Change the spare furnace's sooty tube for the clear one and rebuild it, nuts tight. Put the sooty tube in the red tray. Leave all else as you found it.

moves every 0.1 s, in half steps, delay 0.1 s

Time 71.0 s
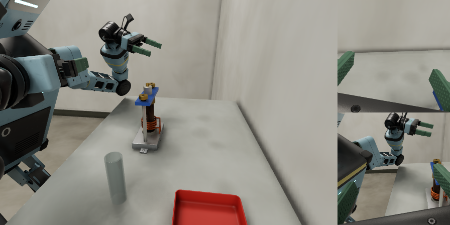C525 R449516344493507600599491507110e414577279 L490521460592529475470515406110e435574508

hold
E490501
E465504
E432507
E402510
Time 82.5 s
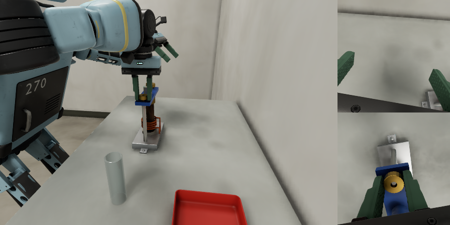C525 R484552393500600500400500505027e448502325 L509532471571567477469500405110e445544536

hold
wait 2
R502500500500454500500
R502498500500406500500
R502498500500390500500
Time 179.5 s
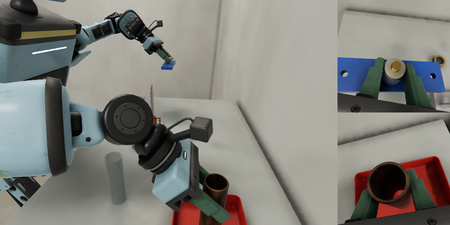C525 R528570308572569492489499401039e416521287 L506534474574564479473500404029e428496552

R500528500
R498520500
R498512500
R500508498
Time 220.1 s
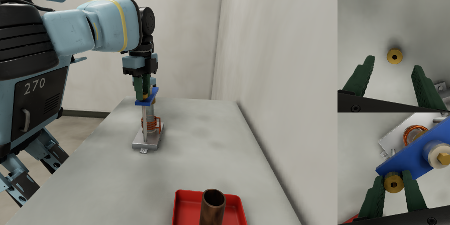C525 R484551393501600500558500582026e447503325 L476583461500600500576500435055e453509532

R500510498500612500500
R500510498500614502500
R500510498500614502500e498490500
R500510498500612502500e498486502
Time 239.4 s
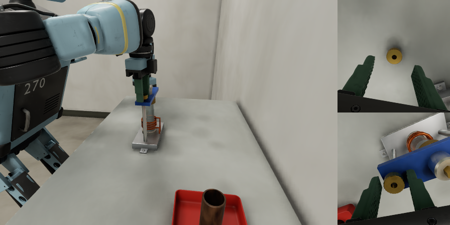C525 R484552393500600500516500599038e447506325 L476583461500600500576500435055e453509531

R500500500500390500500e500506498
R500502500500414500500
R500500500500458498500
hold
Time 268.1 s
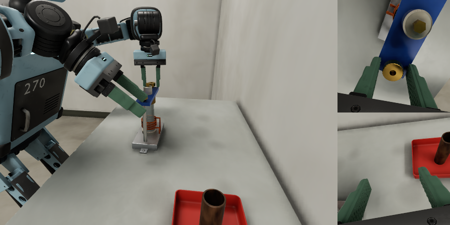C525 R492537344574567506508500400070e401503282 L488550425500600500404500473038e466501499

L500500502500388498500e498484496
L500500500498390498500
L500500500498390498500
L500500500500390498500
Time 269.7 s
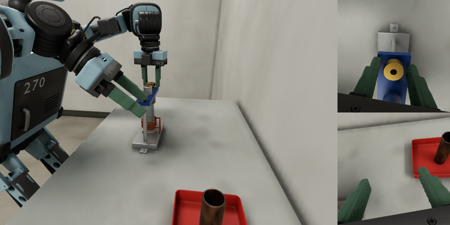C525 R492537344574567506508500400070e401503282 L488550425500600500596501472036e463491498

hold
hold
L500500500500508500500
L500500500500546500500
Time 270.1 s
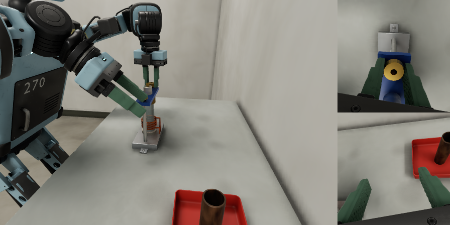C525 R492537344574567506508500400070e401503282 L488550425500600500596501471027e463491498

L500500500500588502500
L500500500500606502500
L500500500500610502500
L500500500502610502500
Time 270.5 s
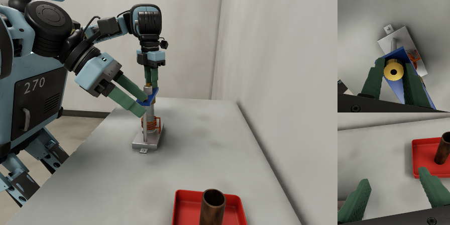C525 R492537344574567506508500400070e401503282 L488550425500600500559500420027e464494498

L500500500502610504500
L500500500502610504500
L500500500502610502500e502508500
L500500498502610502500
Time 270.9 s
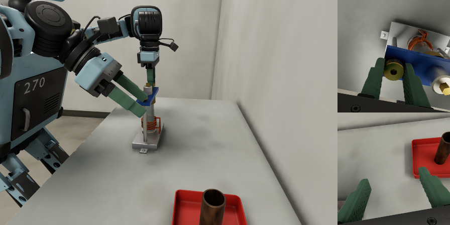C525 R492537344574567506508500400070e401503282 L488550426500600499481500402027e465498499

L500500498502612502500
L500500498502612502500
L500500498502610502500
L500500498502610500500e502506498
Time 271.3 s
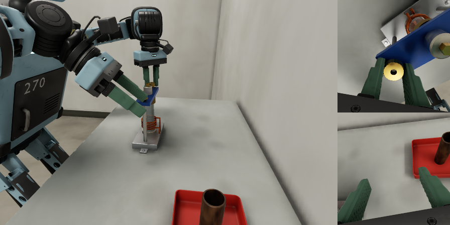C525 R492537344574567506508500400070e401503282 L488550426500600500414500448027e466501499

L500500498500612500500
L500500498500610502500
L500500498502610502500
L500500498502612502500
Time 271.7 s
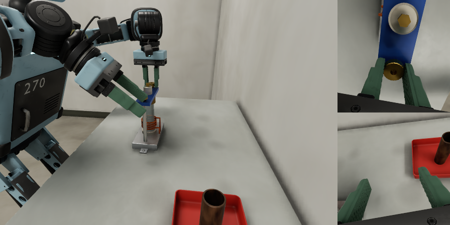C525 R492537344574567506508500400070e401503282 L488551426500600500404501529027e466503499

L500500498500610502500e502506498
L500500498500610504500
L500500498502610504500
L500500498502610502500
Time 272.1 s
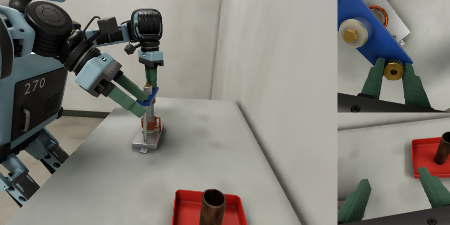C525 R492537344574567506508500400070e401503282 L488551426500600499456501590027e466505499

L500500498502612502500
L500500498502612504500e501500494
L500500498502610504500
L500500496502610502500
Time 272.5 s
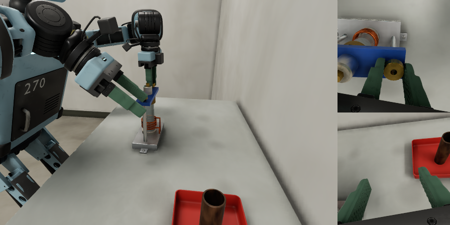C525 R492537344574567506508500400070e401503282 L488551426500600499537501593027e467506499

L500500496502604500500
L500500496502566500500
hold
hold
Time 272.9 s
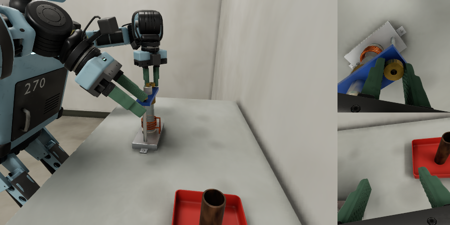C525 R492537344574567506508500400070e401503282 L488551426500600500583501555027e467508498

hold
L500500496500500500511
hold
hold
hold
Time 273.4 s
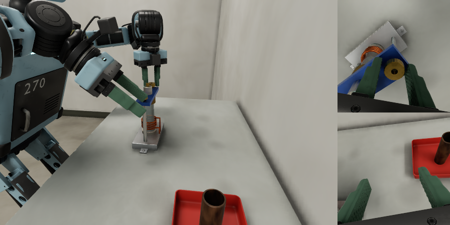C525 R492537344574567506508500400070e401503282 L488551425499600500584501555038e467508498

L500500502500474498500
L500500502500430498500
L500500500500400498500
L500500500500390498500e498488502
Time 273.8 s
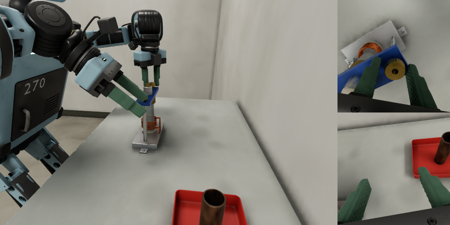C525 R492537344574567506508500400070e401503282 L488551425500600500560500580038e467507498

L500500500498390498500
L500500500498390498500
L500500500498390498500
L500500500500388498500
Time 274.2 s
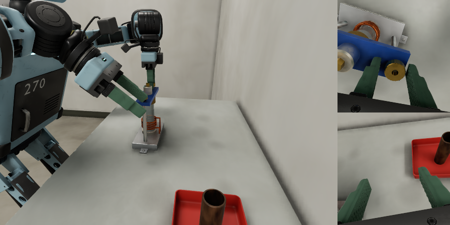C525 R492537344574567506508500400070e401503282 L488551425500600500492500600038e467506498

L500500500500390500500e498486498
L500500500498390498500
L500500500498390498500
L500500502500390498500
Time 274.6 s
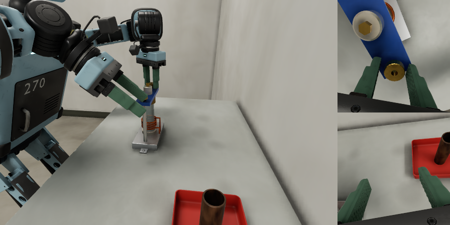C525 R492537344574567506508500400070e401503282 L488551425500600500421500561038e466503498

L500500502500388498500
L500500500498390498500
L500500500498390498500e498488500
L500500500500390498500
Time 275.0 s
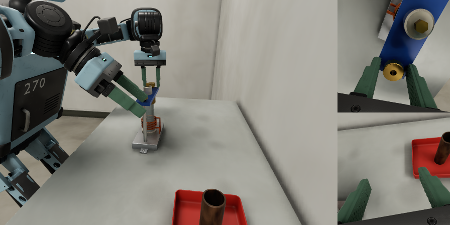C525 R492537344574567506508500400070e401503282 L488551426500600500402500482038e466502499

L500500500500388498500
L500498500500390498500
L500500500500390498500e496484500
L500502500498388498500
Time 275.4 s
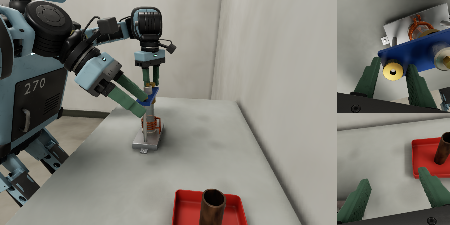C525 R492537344574567506508500400070e401503282 L488551425500600500447500416038e466500498

L500500500498390498500
L500500502500390498500
L500498500500390498500e496480496
L500500500500388498500
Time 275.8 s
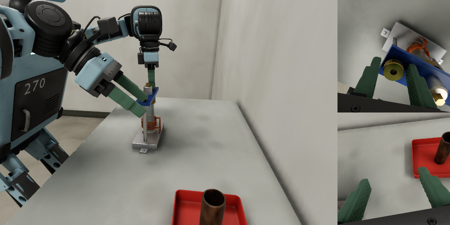C525 R492537344574567506508500400070e401503282 L488551426500600500536500407038e465496498

L500500500500388498500
L500502500498390498500
L500498500498416498500
L500500502500458500500
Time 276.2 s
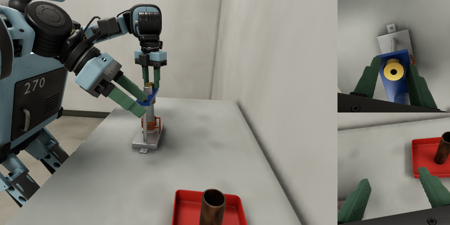C525 R492537344574567506508500400070e401503282 L488551425500600500589500455038e464493498

hold
hold
L500500500500502500462
hold
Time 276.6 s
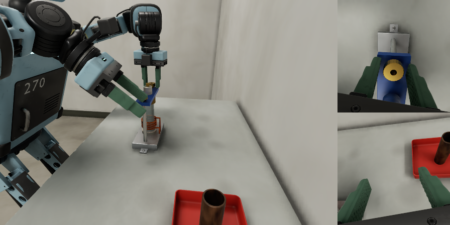C525 R492537344574567506508500400070e401503282 L488551426500600500596500472038e464493498

L500500500500500500500
hold
L500500500500524500500
L500500500500568502500
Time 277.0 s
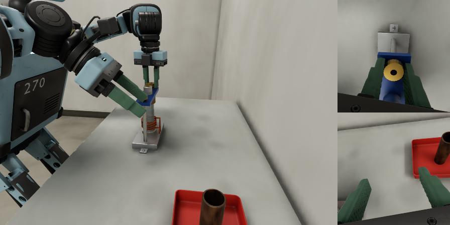C525 R492537344574567506508500400070e401503282 L488551426500600500596500472027e464493498

L500500498500600502500e504508500
L500500498500610502500
L500500498502610502500
L500500500502610504500
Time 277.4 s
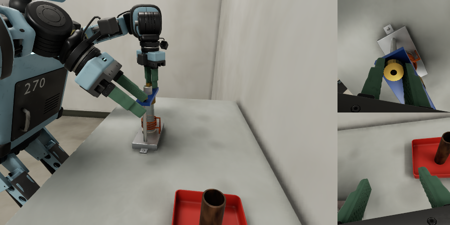C525 R492537344574567506508500400070e401503282 L488551426501600500559499420027e464495499

L498500498502612504500
L500500498502610502500
L500500498502610502500
L498500498502612502500e502506498
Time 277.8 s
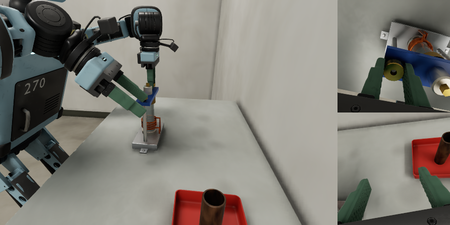C525 R492537344574567506508500400070e401503282 L488551426500600499481500402027e465499499

L500500498502612502500
L500500498502612502500
L500500498502610500500
L500500498500610502500
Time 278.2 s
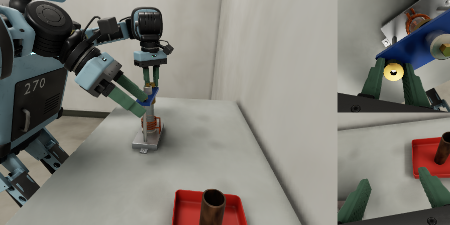C525 R492537344574567506508500400070e401503282 L488551426500600500414500448027e466501498

L500500498500612502500
L500500498500612502500e500504502
L500500498500610502500
L500500498502610502500
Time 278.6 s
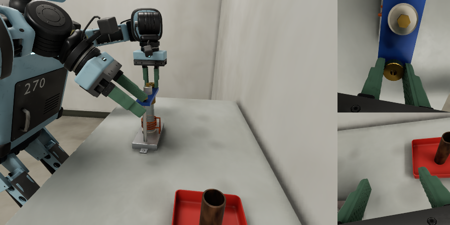C525 R492537344574567506508500400070e401503282 L488551426501600500404501529027e466503499

L500500498502610502500
L500500498502610504500
L500500498502612504500
L500500498502610502500e502506496
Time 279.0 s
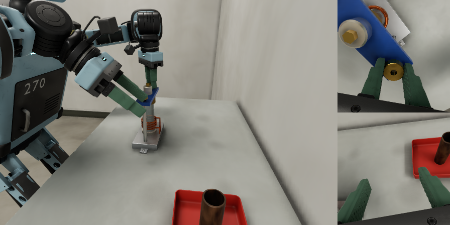C525 R492537344574567506508500400070e401503282 L488551426501600500457501590027e467505499

L500500498502610502500
L500500498502610502500
L500500496502610502500
L500500496502612502500e501500494
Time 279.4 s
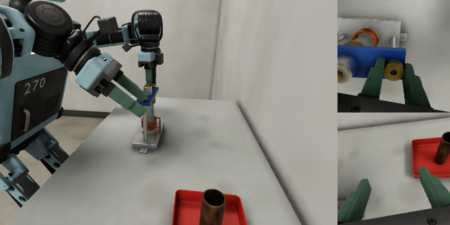C525 R492537344574567506508500400070e401503282 L488551426500600499537501593027e467507499

L500500496502586502500
L500500496500542500500
hold
hold
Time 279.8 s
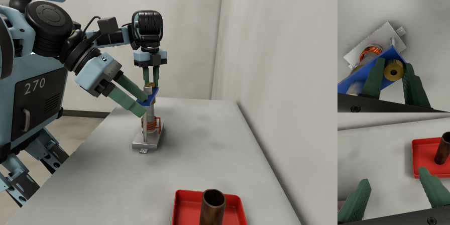C525 R492537344574567506508500400070e401503282 L488551426500600500583500556027e467508498

L500500496500500500511
hold
hold
hold
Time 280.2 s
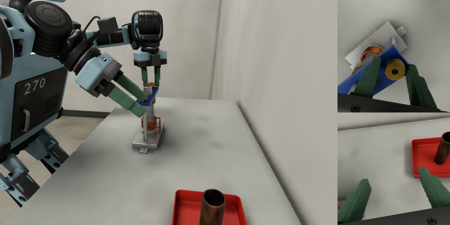C525 R492537344574567506508500400070e401503282 L488551425500600500584500555038e467508498

L500500502500492500500
L500500500500454498500
L500500500500412498500
L500500500498394498500
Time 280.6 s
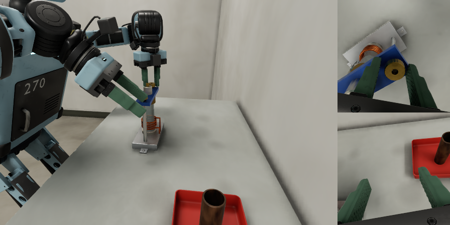C525 R492537344574567506508500400070e401503282 L488551425500600500568500573038e467507498

L500500500498390498500
L500500500498390498500e498488502
L500500500500390498500
L500500500500390498500
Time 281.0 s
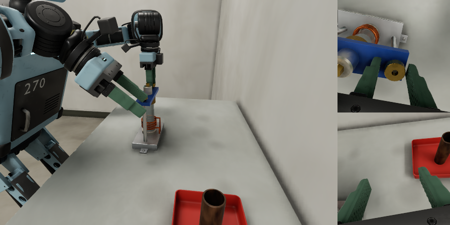C525 R492537344574567506508500400070e401503282 L488551425500600500503500600038e467506498

L500500500498390498500
L500500500498390498500
L500500502498390500500e498488500
L500500500500390498500
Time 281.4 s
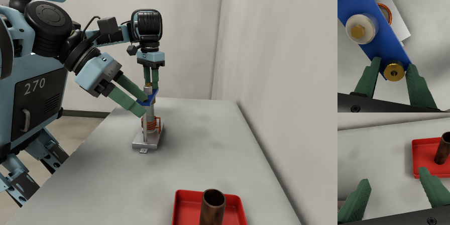C525 R492537344574567506508500400070e401503282 L488551425500600500428501569038e467505499

L500500500500390498500
L500502500498390498500
L502500502498390498500
L500498500500390498500e498486498
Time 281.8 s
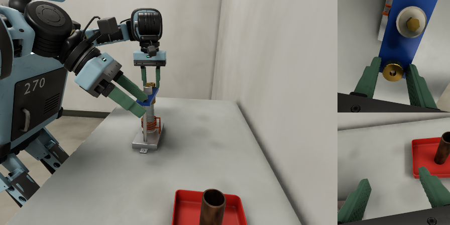C525 R492537344574567506508500400070e401503282 L488551425500600500400500494038e466503499

L500500500500390498500
L500500500500390498500
L500500500498390498500
L500500500498390498500e496482500
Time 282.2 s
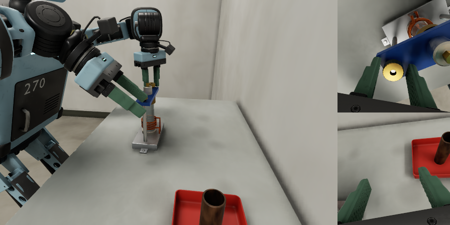C525 R492537344574567506508500400070e401503282 L488551425500600500437500423038e466500499

L500500502500390498500
L500498500500390498500
L500500498500390498500
L500500500500390498500
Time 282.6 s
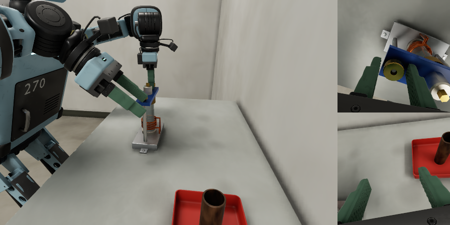C525 R492537344574567506508500400070e401503282 L488551425500600500514500401038e465497499

L500500502498398498500
L500500502498436500500
L500500500500476500500
hold
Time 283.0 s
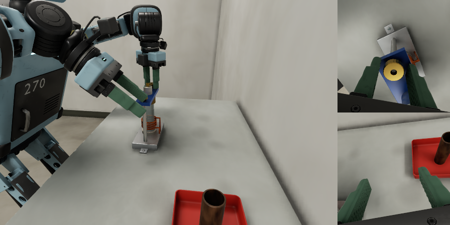C525 R492537344574567506508500400070e401503282 L488551426500600500574500433038e464495499

L500500500500502500462
hold
hold
hold
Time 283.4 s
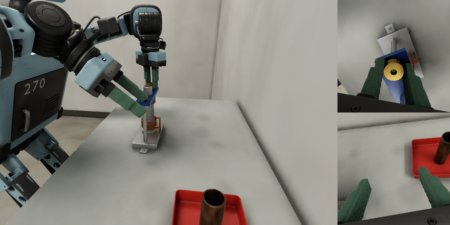C525 R492537344574567506508500400070e401503282 L488551425500600500575500434027e464495498

L500500500500506500500
L500500500500542500500
L500500500500580502500e502504498
L500500500502598502500
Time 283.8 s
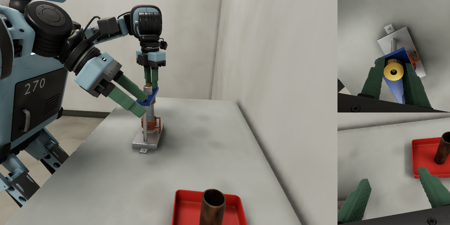C525 R492537344574567506508500400070e401503282 L488551426500600500565500424027e465496499

L500500500502602502500
L500500500502604502500
L500500500502602502500
L500500498502602502500
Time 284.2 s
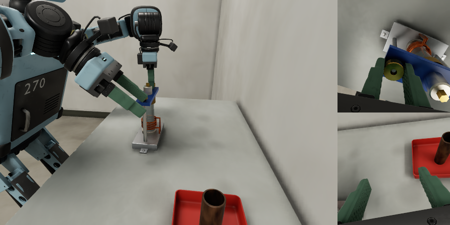C525 R492537344574567506508500400070e401503282 L488551426501600499486499401027e465499499

L500500498502602502500
L500500498502600502500e502504496
L500500498502602502500
L500500498502602502500
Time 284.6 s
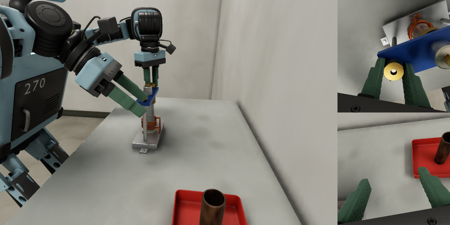C525 R492537344574567506508500400070e401503282 L488551426500600499428500431027e466501499

L500500498502602500500
L500500498502602500500
L500500498500602502500
L500500498500604502500
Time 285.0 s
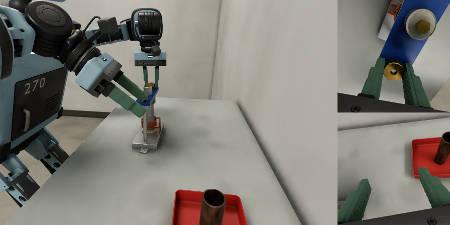C525 R492537344574567506508500400070e401503282 L488551426500600500400500500027e466503499

L500500498500604502500e500500500
L500500500500602502500
L500500500500602502500
L500500500502604502500
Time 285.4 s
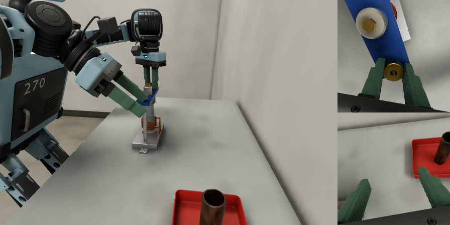C525 R491537344574567506508500400070e401503282 L488551426500600500435500576026e466505499

L500500498502598500500
L502500498500570500500
L502500498500542502500
L502500498500536502500
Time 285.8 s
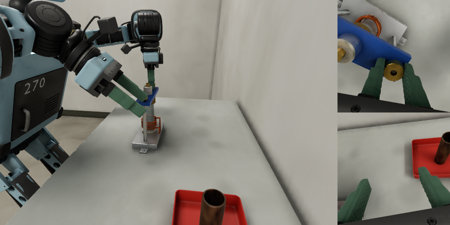C525 R492537344574567506508500400070e401503282 L488551426500600500485500599026e467506499

L500500498500546500500
L500500498500552500500
L500500498502552502500
L500500496502552502500
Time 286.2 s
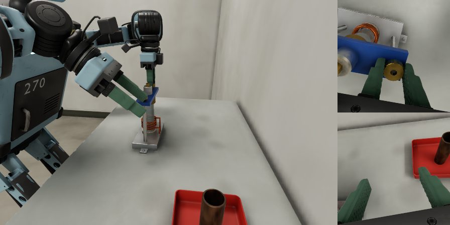C525 R492537344574567506508500400070e401503282 L488551426500600499515501599026e467507499

L500500496500550500500
L500500496500540500500
L498500498500526500500
L498500498500514500500
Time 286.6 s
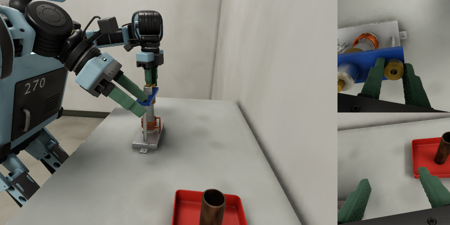C525 R492537344574567506508500400070e401503282 L488551426500600500547500588027e467508498

hold
hold
L498500496500522502500
L498500496500542502500e500496498
